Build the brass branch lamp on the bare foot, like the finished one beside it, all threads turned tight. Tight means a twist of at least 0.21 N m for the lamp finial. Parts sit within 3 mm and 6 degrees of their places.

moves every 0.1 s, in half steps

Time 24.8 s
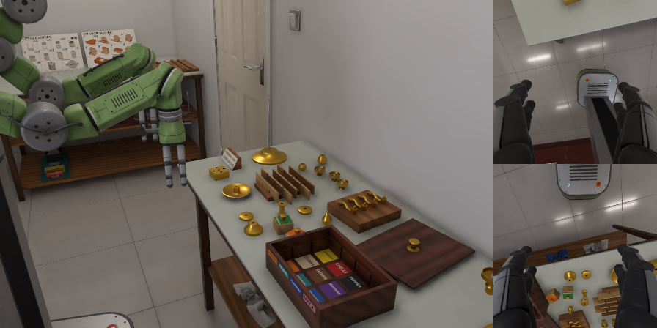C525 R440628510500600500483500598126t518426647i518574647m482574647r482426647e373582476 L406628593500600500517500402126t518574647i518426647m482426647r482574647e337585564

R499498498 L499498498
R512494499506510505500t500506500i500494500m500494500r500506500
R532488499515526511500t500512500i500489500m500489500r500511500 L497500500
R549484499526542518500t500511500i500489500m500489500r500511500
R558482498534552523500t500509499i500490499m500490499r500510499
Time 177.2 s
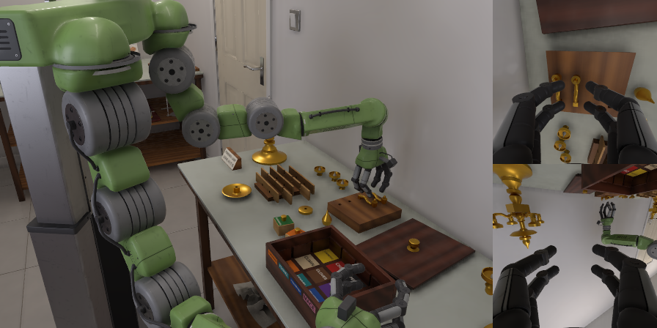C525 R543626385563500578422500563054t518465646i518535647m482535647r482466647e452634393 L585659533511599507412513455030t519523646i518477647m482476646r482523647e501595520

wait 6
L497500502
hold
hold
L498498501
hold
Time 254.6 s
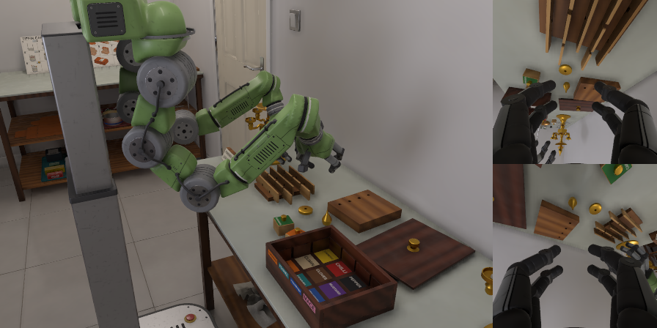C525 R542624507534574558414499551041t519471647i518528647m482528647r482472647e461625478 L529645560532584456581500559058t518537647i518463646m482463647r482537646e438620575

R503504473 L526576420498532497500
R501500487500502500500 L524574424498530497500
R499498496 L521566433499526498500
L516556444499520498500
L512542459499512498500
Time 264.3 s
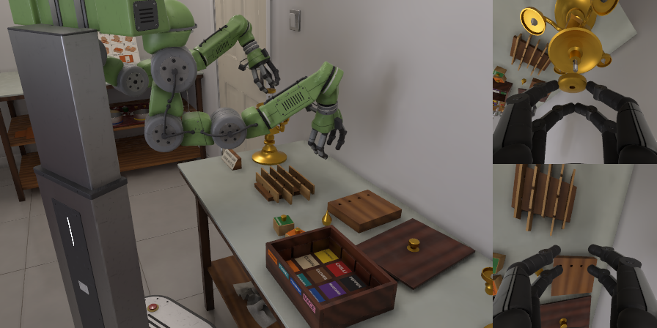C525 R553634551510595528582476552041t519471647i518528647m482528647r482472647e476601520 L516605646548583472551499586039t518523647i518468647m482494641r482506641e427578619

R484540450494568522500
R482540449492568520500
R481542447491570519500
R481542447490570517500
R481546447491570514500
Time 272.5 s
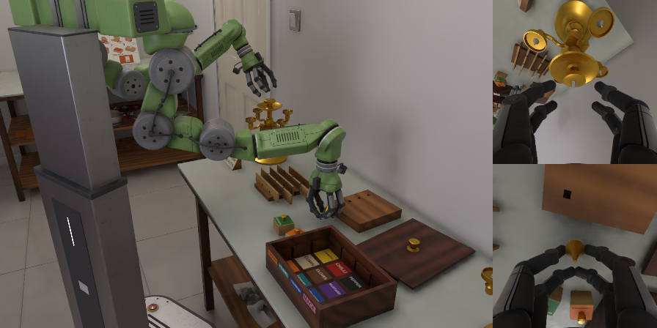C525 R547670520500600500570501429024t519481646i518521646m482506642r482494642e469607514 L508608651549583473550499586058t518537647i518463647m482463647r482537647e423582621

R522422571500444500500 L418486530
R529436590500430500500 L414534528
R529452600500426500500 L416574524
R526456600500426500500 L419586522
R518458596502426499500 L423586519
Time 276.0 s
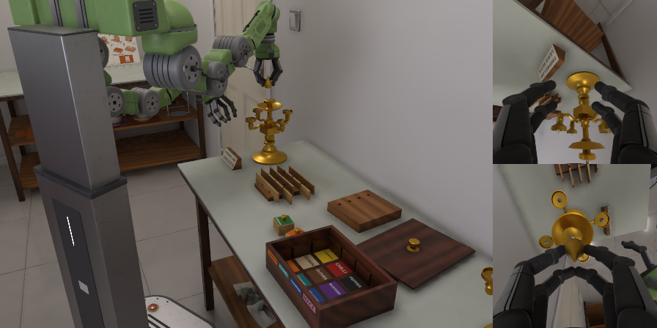C525 R511603652499600500402499483024t519481646i518520646m482506642r482494642e479561585 L469643662548583472551499586058t518537647i518463647m482463647r482537647e396610618

hold
hold
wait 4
R498498494
R499498491 L502498496
hold
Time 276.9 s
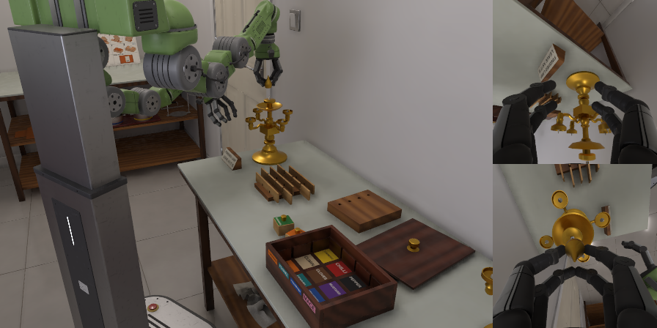C525 R511603652500600500402500483024t519481646i518520646m482506642r482494642e479562585 L470643662548583472551499586058t518537647i518463647m482463647r482537647e396609618

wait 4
R498498494
hold
hold
hold
R500502497
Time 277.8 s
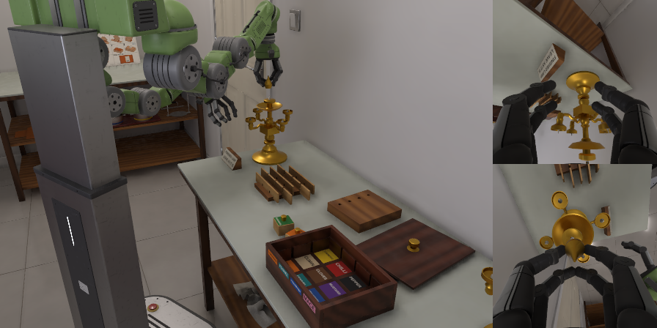C525 R511603652500600500402500483024t519481646i518520646m482506642r482494642e479562585 L470643662548583472551499586058t518537647i518463647m482463647r482537647e396609618

R502508496
R505510496
R505512496
R502522496
R498534494
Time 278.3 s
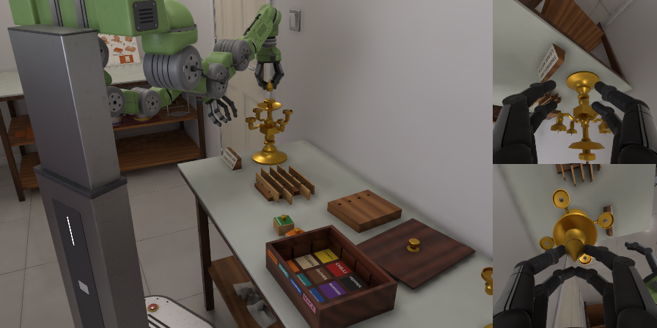C525 R513607652500600500402500483024t519481646i518520646m482506642r482494642e479565585 L470643662548583472551499586058t518537647i518463647m482463647r482537647e396609618

R498528494
R498514497
R498508497
R499506496
R498504494
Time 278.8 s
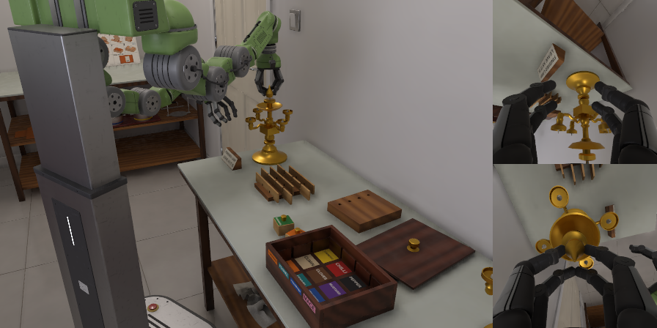C525 R513612652500600500402500483024t519481646i518520646m482506642r482494642e479569585 L470643662548583472551499586058t518537647i518463647m482463647r482537647e396609618

hold
hold
R499496496
hold
hold
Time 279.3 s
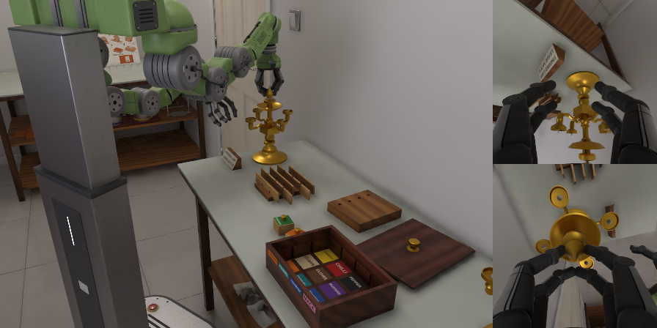C525 R513612652500600500402500483024t519481646i518520646m482506642r482494642e479569585 L470643662548583472551499586058t518537647i518463647m482463647r482537647e396609618

R499500496500504500500
R499502496500512500500
R502502496500530500500
R506500495500550500500
R510498493500576500500
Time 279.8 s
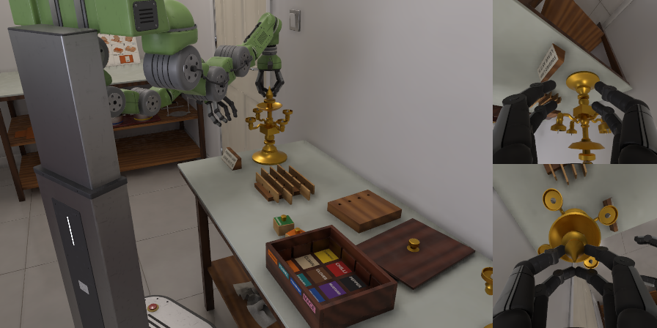C525 R514613652500600500400500504024t518480647i518520646m482506642r482494642e479568584 L470643662548583472551499586058t518537647i518463647m482463647r482537647e396609618

R512498489500598500500
R512498486500606500500e510484497
R510498483500608500500e510498497
R506498481501610502500e508506494
R503498480501610502500e505506494
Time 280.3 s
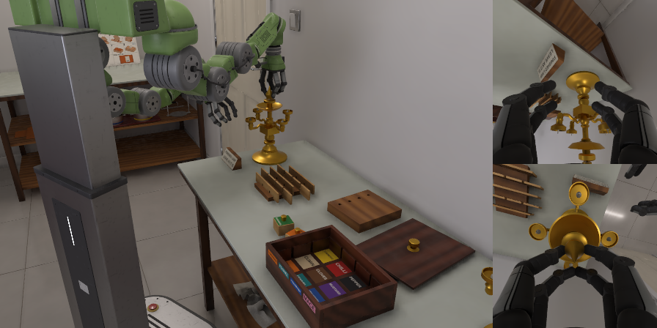C525 R517613650500600500447500585024t518480647i518520646m482506642r482494642e481566582 L470643662548583472551499586058t518537647i518463647m482463647r482537647e396610618

R499498478500608500500e504506492
R496498478500608500500e501508492
R493498480501610502500e501506492
R489498481501610502500e499506491
R485498483500608503500e495508494
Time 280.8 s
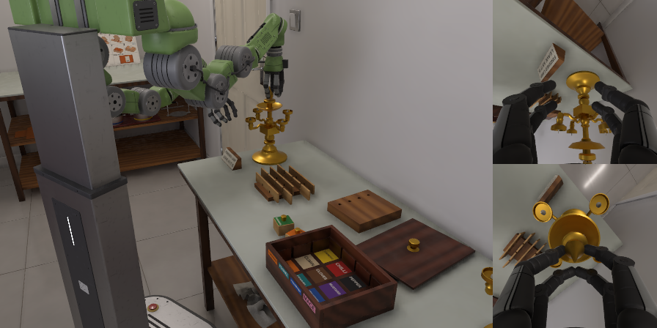C525 R518613645500600501544499590024t518481647i518520647m482506642r482494642e480568579 L470643662548583472551499586058t518537647i518463647m482463647r482537647e396609618

R482498486498608501500e495508496
R480498490500610500500e491504494 Le502500503
R480498492500610500500e492504496
R478498496501608502500e494504499
R478498501501608502500e494504502
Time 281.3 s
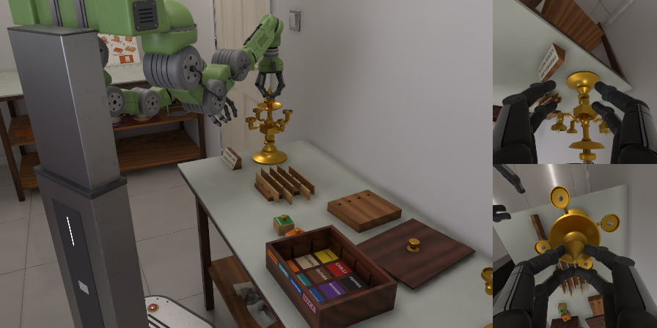C525 R514613643500600500600500510024t518481647i518520647m482506642r482494642e478570577 L470643662548583472551499586058t518537647i518463647m482463647r482537647e396609618

R481498504500610500500e492496503
R482498506500606500500e494494505 Le501498502
R485498506500586500500e495492504 Le502500503
R490498507501562502500
R495498504501534502500
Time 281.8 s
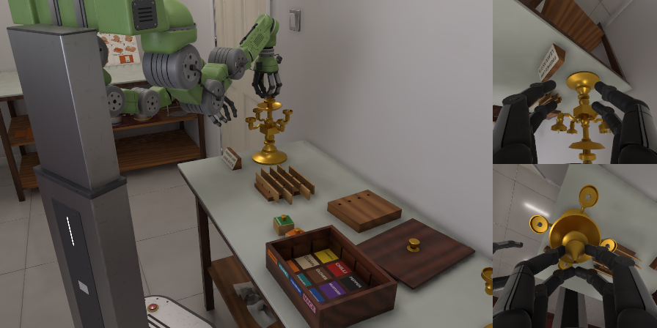C525 R510613644500600500573500432024t518481647i518520647m482506642r482494642e476568577 L470643662548583472551499586058t518537647i518463647m482463647r482537647e396609618

hold
hold
R499498498502494499500t500512495i499481493m500494497r500506497
R500496497502486499500t500504499i500493498m500498499r500502499
R502496496500470500500t500499500i500501500m500501500r500499500
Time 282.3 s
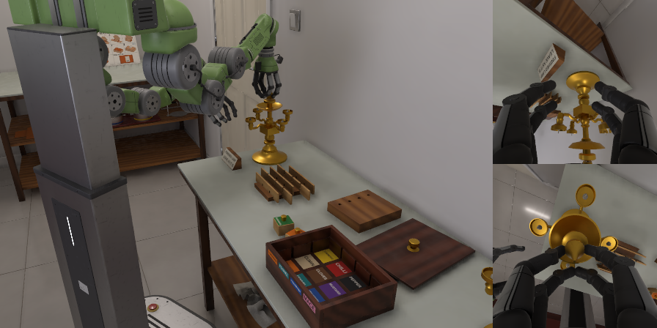C525 R510613644500600500573500431025t518480647i518521647m482506642r482494642e476568576 L470643662548583472551499586058t518537647i518463647m482463647r482537647e397609618

R505498494500448500500t500499500i500501500m500501500r500499500
R510498493500420500500t500498500i500501500m500502500r500498500
R513498491500400500500t500498500i500502500m500502500r500498500e513526508 Le504498505
R515498494502390499500t500495499i500505499m500508501r500492501e512520506
R515500497502388499500t500496500m500513503r500487503
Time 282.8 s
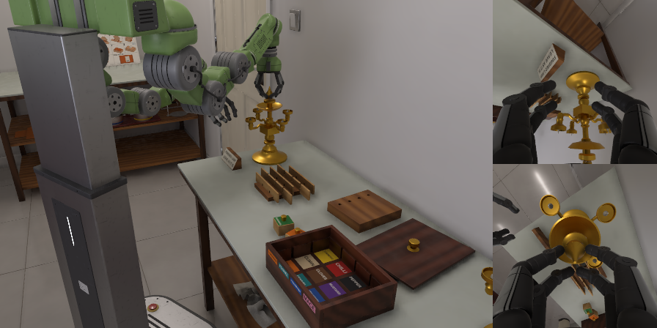C525 R513613643500600500600500499032t518476647i518525647m482510642r482490642e478572577 L470643662548583472551499586058t518537647i518463647m482463647r482537647e396610618

R516498501500388500500i500502500m500513504r500487504e513498511
R515498504500388500500m500510503r500490503e513492511
R513498508500390500500m500506502r500494502e511488512
R510498510502390499500i500499500m500504501e511496515 Le502498503
R507498513502388499500r500498500e508496514
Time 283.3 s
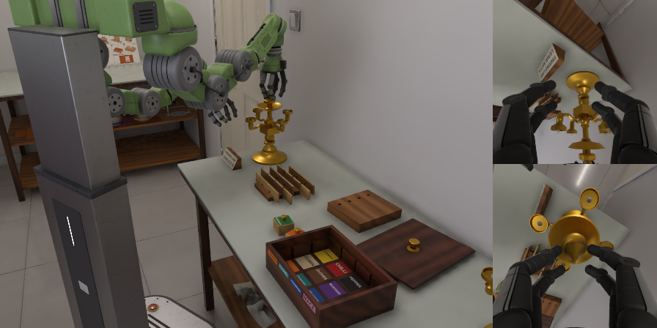C525 R517613645500600500551500586037t518473647i518527647m482525647r482476647e481571580 L470643662548583472551499586058t518537647i518463647m482463647r482537647e396610618

R502498513502388499500e509500519 Le502496503
R498498514500388500500r500499500
R495498514500388500500
R492498513502388499500
R490498510502390499500
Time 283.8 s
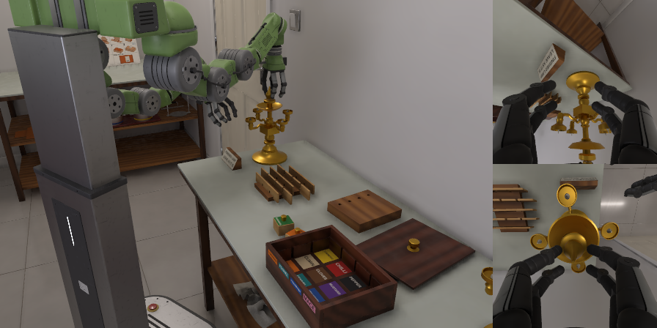C525 R517613650499600500451500587037t518473647i518526647m482526647r482474647e482571584 L470643662548583472551499586058t518537647i518463647m482463647r482537647e396609618

R486498508502390499500
R484498505502388499500
R481498501502388499500
R479498498500388500500
R481498494499390498500
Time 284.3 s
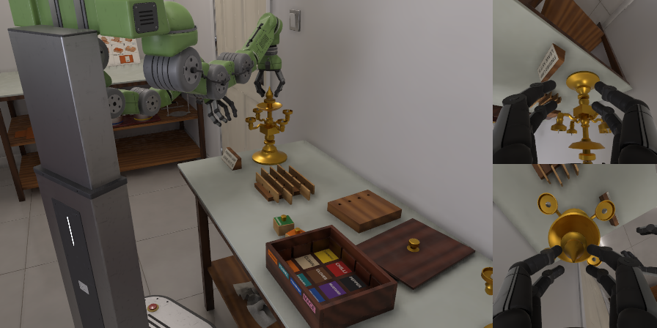C525 R513613652499600500400499502037t518473647i518526647m482526647r482474647e480574586 L470643662548583472551499586058t518537647i518463647m482463647r482537647e396609618

R481498491502390499500e490504497 Le502500503
R483500487500388500500e491498491 Le502502503
R485498483500390500500
R486498481500390500500
R489498481502388499500
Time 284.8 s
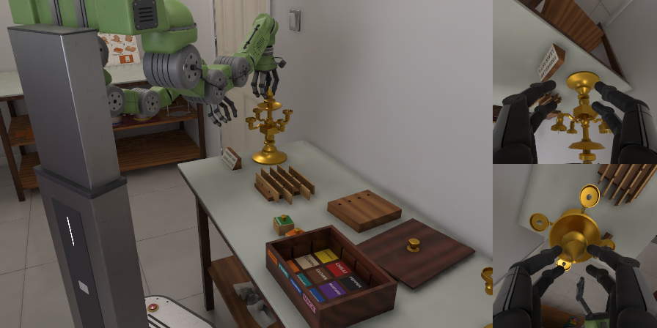C525 R509613650500600500447500415037t518473647i518526647m482526647r482474647e478577584 L470643662548583472551499586058t518537647i518463647m482463647r482537647e396610618

R493498480500388500500
R498498480500394500500
R499498481500414500500
R499498486500438500500
R500498490500468500500
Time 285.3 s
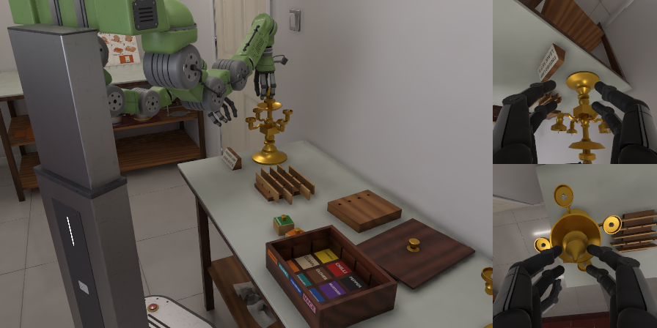C525 R509613646500600500530501405037t518473647i518526647m482526647r482474647e477579581 L470643662548583472551499586058t518537647i518463647m482463647r482537647e396610618

R500500493500490500500
R499498496
hold
hold
hold
R498498497500504500500t500506500i500494500m500494500r500506500
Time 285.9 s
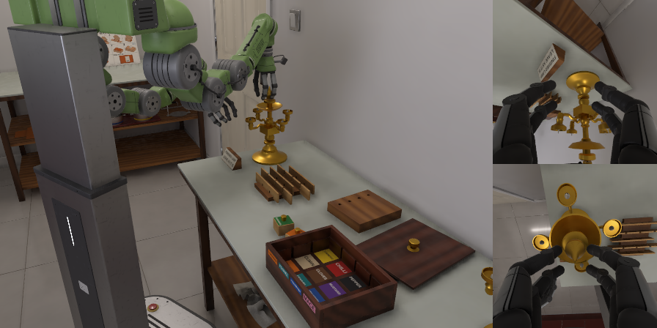C525 R509613646499600500534500406036t518474647i518526647m482526647r482474647e477579581 L470643662548583472551499586058t518537647i518463647m482463647r482537647e397610618

R499498498500512500500t500512500i500489500m500489500r500511500
R498498501500530500500t500507500i500494500m500494500r500506500e498484501 Le502500503
R496498505500550500500t500504498i500492498m500493498r500507498
R497498510500578500500t500510495i500483493m500487494r500512494
R499498513500604500500t501515493i500476489m500481491r500519491
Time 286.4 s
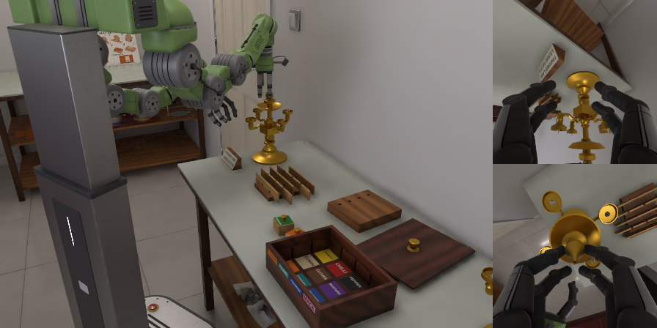C525 R509613648499600500486500401024t518480646i518521647m482510643r482490643e477575581 L470643662548583472551499586058t518537647i518463647m482463647r482537647e397610618

R502498513500614500500
R507496513500616500500t500517493i500476490m500490496r500510496
R510496510502616499500
R513496508502616499500e510476510
R515496504500616500500e511480509
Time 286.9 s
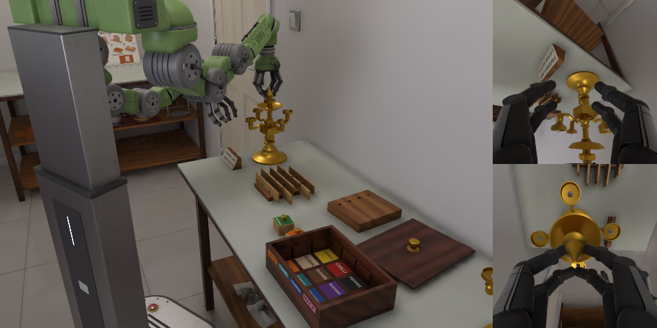C525 R512614652500600500406500466024t518480646i518520646m482506642r482494642e478566583 L470643662548583472551499586058t518537647i518463647m482463647r482537647e397610618

R514496499500616500500e513484508 Le502498503
R516496495500618500500e514492505
R514496492500618500500e512498503
R513496488500618500500e512498499
R511496485500618500500e510498497
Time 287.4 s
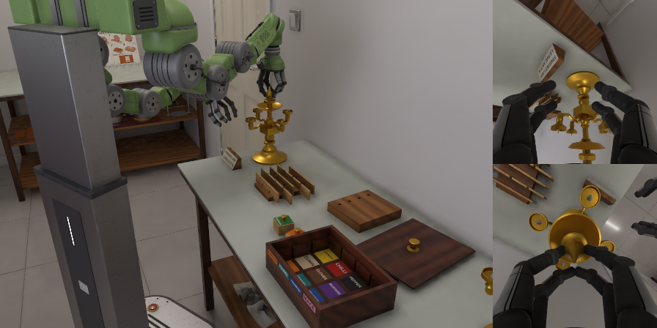C525 R517614651500600500427500568024t518480646i518520646m482506642r482494642e480565583 L470643662548583472551499586058t518537647i518463647m482463647r482537647e397610618

R507496483500616500500e508502494
R505496479501616502500e507506493
R500496480501618502500e504508492
R498496480500618500500e500504490
R492496479500616500500e497504490 Le502498503
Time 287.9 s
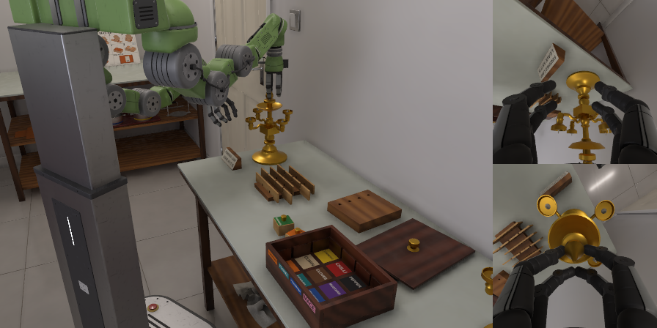C525 R518614646500600500526500596023t518480646i518520646m482506642r482494642e481567580 L470643662548583472551499586058t518537647i518463647m482463647r482537647e397610618

R489496481501618502500e497508490
R485496483501618502500e497508492
R482496486498618501500e493504493
R480496490498616501500e492502496 Le502500503
R480496492500616500500e493504497
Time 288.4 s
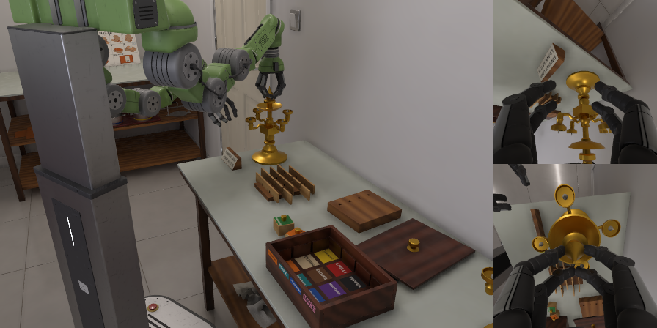C525 R514614643500600500598500521023t518480646i518520646m482506642r482494642e478569577 L470643662548583472551499586058t518537647i518463647m482463647r482537647e397610618

R478496496501618502500e493502500
R480496500501614502500e493494500 Le502500503
R484496502500590500500e496496505
R487496502500564500500
R493496500500534500500
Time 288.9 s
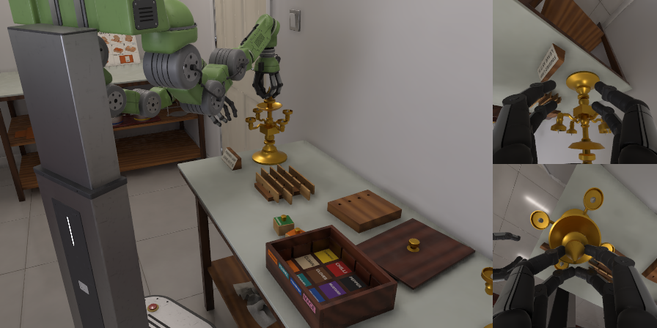C525 R511614644500600500582500443023t518481646i518520646m482506642r482494642e476569576 L470643662548583472551499586058t518537647i518463647m482463647r482537647e397611618

hold
hold
R498496497502494499500t501513496i500481493m500493497r500507497
R499496496502488499500t500504499i500493498m500498499r500502499
R502496496500470500500t500499500i500501500m500501500r500499500
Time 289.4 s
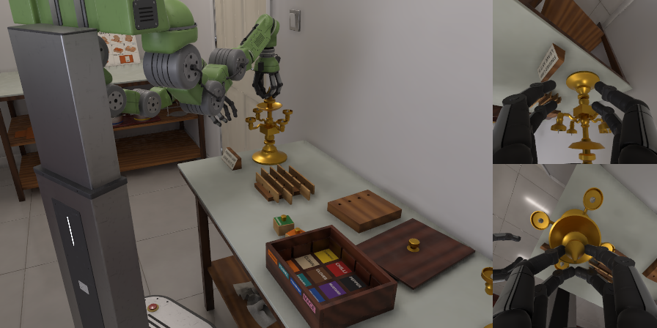C525 R511614643500600500585500447025t518480647i518521647m482506642r482493642e476569576 L470643662548583472551499586058t518537647i518463647m482463647r482537647e397611618

R506498495500448500500m500501500r500499500
R511498495502420499500t500498500i500501500m500502500r500498500e512522506 Le502492503
R515498494500396500500t500498500i500501500m500502500r500498500e513520508
R516500495500386500500t500494499i500505499m500508501r500492501e513504508
R516500501500384500500t500496500m500513503r500487503e512494506
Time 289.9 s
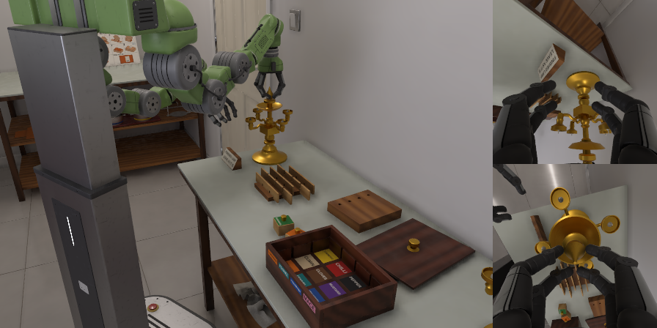C525 R514614643500600500595500530035t518475646i518525646m482512643r482488643e478572577 L470643662548583472551499586058t518537647i518463647m482463647r482537647e397610618

R515498504500384500500t500498500i500502500m500514503r500487503e514496512 Le502496503
R513498508500384500500m500510503r500490503e512494513
R510498510502382499500m500506502r500494502
R507498513502382499500m500504501
R502498513502384499500
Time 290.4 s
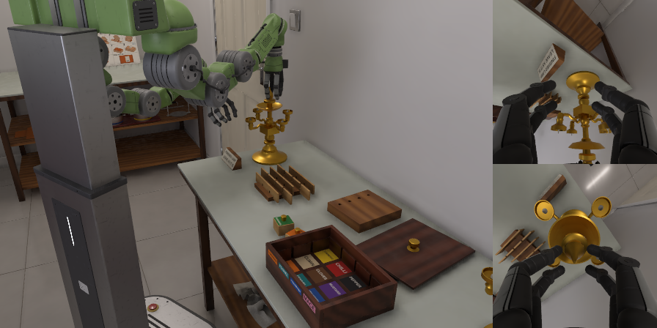C525 R518613647500600500517500598036t518474646i518526647m482525646r482475646e481572581 L470643662548583472551499586058t518537647i518463647m482463647r482537647e397610618

R497498517500384500500r500499500
R493498515500382500500r500499500
R489498513502382499500
R487498509502384499500
R485496506502384499500
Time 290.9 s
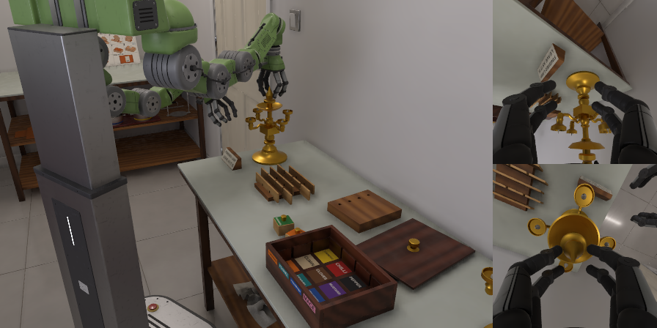C525 R516613651500600500421500561036t518474646i518526647m482526646r482474646e482573585 L470643662548583472551499586058t518537647i518463647m482463647r482537647e397610618

R482498503502384499500
R480500500500382500500
R480498497500384500500
R480498492502384499500
R481500487502384499500
